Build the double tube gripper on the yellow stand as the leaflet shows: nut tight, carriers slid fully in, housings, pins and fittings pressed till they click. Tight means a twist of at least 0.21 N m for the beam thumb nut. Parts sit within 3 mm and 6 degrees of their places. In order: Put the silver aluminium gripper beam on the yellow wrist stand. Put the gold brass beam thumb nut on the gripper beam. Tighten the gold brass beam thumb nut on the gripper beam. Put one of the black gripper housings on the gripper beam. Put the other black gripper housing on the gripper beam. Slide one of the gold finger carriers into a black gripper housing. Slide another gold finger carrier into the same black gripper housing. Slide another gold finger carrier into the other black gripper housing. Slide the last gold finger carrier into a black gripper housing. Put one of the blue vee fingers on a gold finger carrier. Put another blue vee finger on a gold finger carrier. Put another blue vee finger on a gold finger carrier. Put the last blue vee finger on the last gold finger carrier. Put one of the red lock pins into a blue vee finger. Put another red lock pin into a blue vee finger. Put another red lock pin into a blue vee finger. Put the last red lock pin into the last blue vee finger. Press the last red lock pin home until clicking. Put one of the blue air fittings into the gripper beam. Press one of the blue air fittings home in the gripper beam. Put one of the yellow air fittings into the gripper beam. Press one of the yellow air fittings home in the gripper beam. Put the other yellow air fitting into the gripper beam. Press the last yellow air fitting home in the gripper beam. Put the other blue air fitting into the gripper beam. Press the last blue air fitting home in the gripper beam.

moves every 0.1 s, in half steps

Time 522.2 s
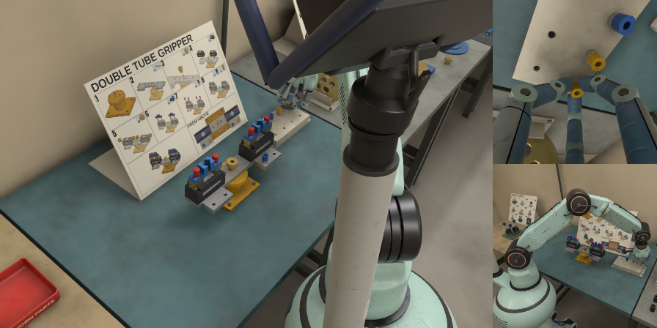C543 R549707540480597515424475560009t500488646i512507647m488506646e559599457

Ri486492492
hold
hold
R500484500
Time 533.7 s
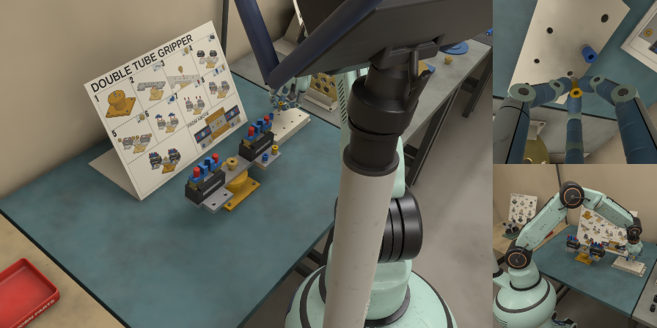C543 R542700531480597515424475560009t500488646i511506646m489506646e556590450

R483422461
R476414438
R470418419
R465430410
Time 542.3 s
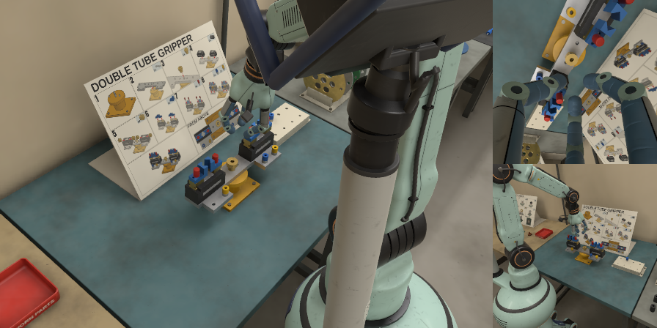C543 R513663459484598511422481560024t500480647i517510647m483510647e558556386

R543504616503502501500
R544520618
R543534614503500501500
R540544613
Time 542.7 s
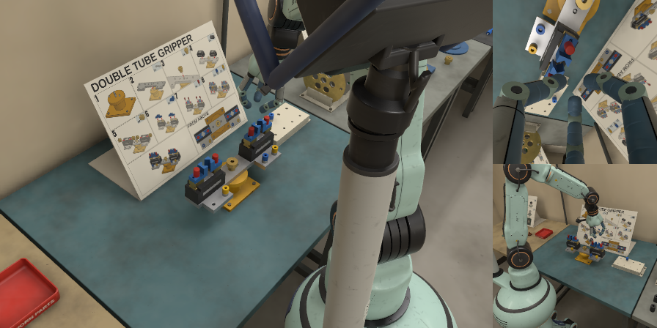C543 R522666484483598511422480560024t500480647i518510647m483510647e552561404

R539552609504500501500
R538560605505502503500
R538566599
R537574597
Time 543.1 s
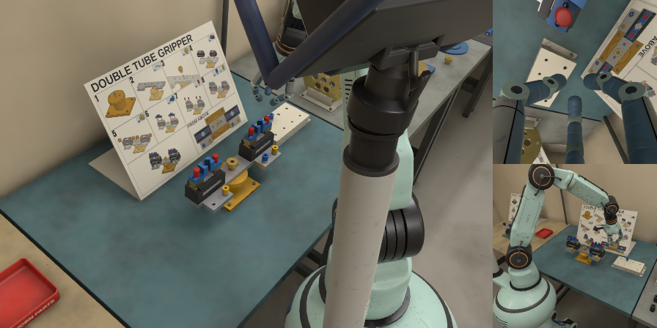C543 R530678506482598513423478560024t500480647i518510647m483510647e551570426

R532584588504500501500
R526590576
R519582553
R511564528503500501500
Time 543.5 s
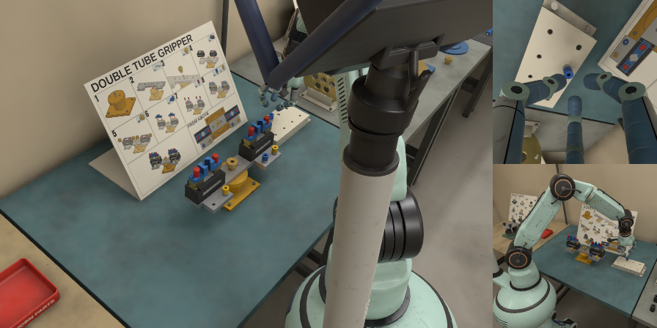C543 R536696523481597513423477559024t500480647i518510647m483510647e552583443

R505538509
R501516502
hold
hold
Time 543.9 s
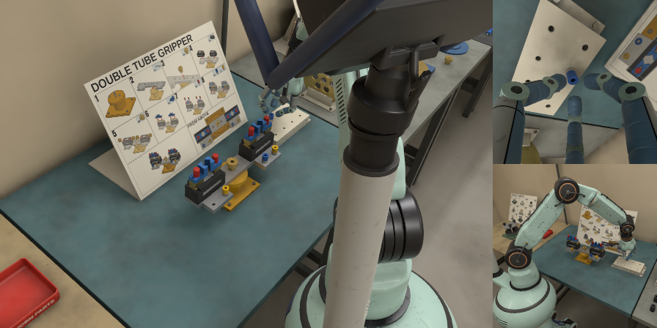C543 R536701524481597514423476559024t500480647i518510647m483510647e553586446

R500512500502502499500
R500524500
R500528500
R500526500
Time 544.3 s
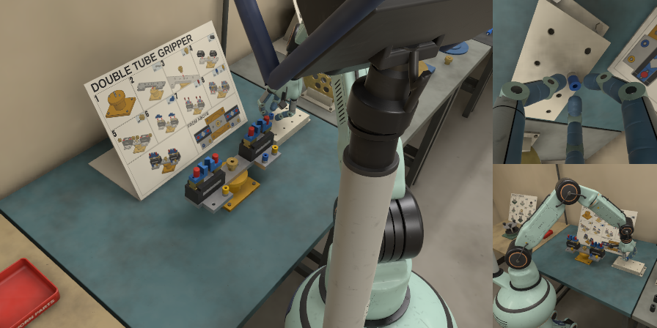C543 R536705524481597515423476560024t500480647i518510647m483510647e552588447

R500516500
hold
hold
Rt500506500i495497500m505497500
hold
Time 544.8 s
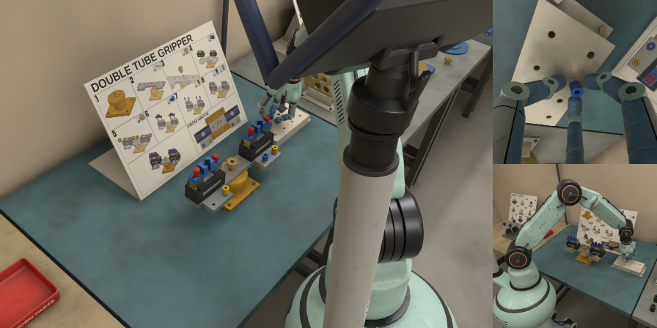C543 R536707524481597515423476560024t500480647i517510647m483510647e552589448

Rt500506500i495497500m505497500
Rt500506500i495497500m506497500
Rt500506500i495497500m506497500
Rt500503499i496498498m504498498
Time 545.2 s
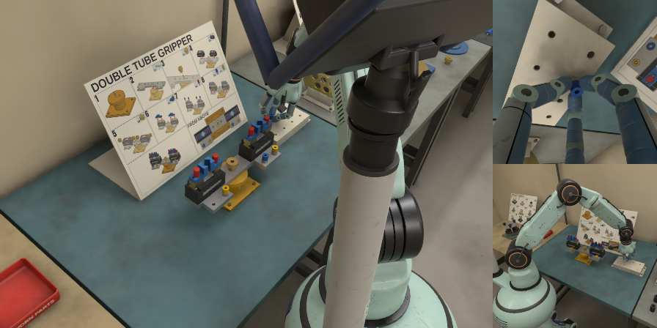C543 R536706524481597515423476560011t500488648i513507648m488507648e552589448

Rt500506496i491495494m509494494
R500502500t500509493i486492490m514491490
Rt500511493i485492490m515491490
Rt500511494i486493492m514493491
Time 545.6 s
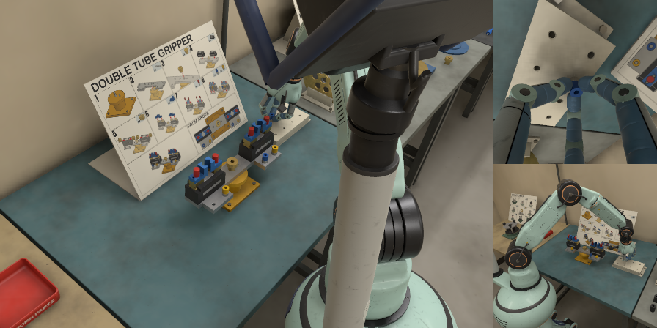C543 R536707524481597515423476560009t500488646i512506646m489505647e552589448

Rm514494492
Rt500510495
hold
R500498500
R500484500
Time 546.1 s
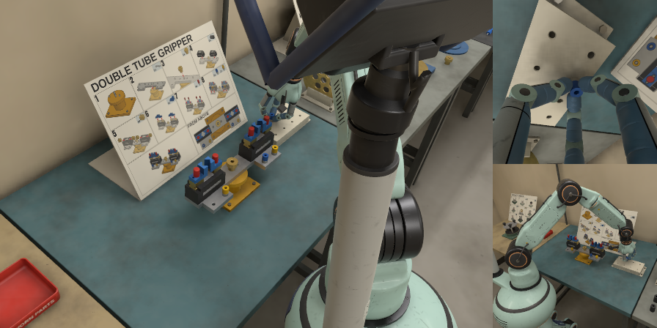C543 R536707524481597515423476560009t500488646i512507646m489505646e552589448

R499468498
R498448492
R495434483
R483422461i487492492m515495492
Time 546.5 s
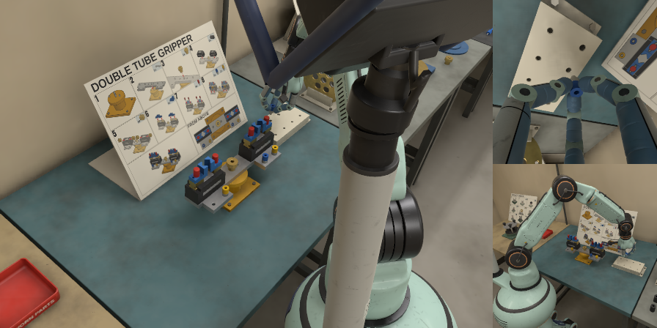C543 R536696522481597515423476559009t500488646i512507646m489505646e552583443

R474416437
R467418418499500498500
R465428410
R461440405497500499500
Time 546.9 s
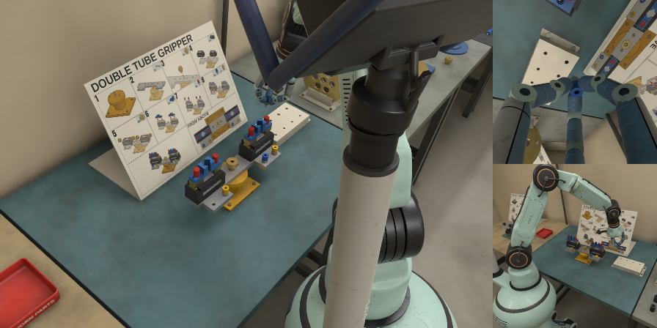C543 R529679506482597516423476560009t500488646i512506646m490506646e551569424

R460448401
R459454398497500497500
R458460394
R455470393
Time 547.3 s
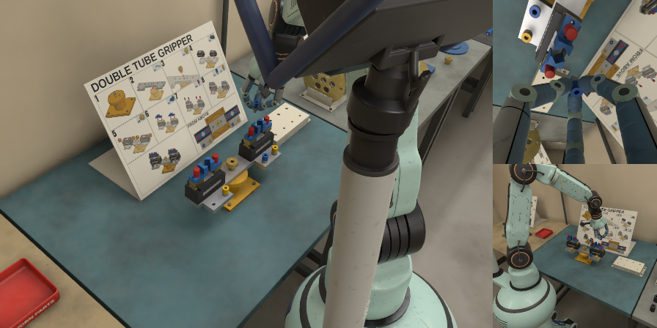C543 R520669484483597516423477560009t500488646i512506646m490506646e552561404

R455478393497500499500
R457486392
R456494390496500499500
R456508390
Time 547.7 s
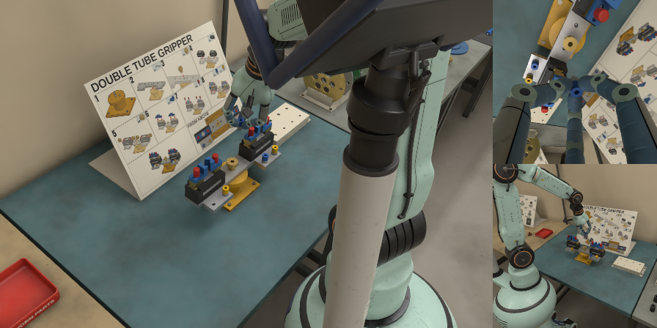C543 R511665460484598515423478560009t500488646i512506646m490506646e557557387

R455524393497498499500
R457544398497498499500
R463562411
R472584431
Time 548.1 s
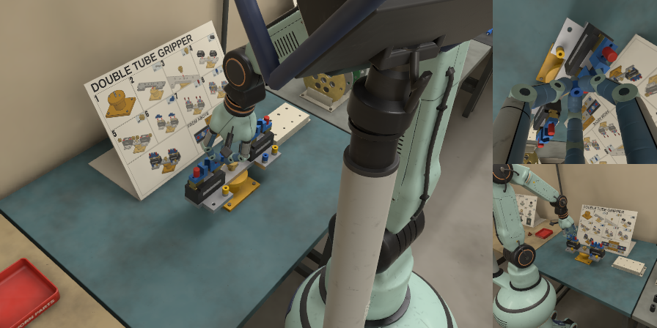C543 R502674438485598514423479560009t500488646i512506646m490506646e560556384

R480592452497500499500
R490578474
R494554489i485494492
R499528496
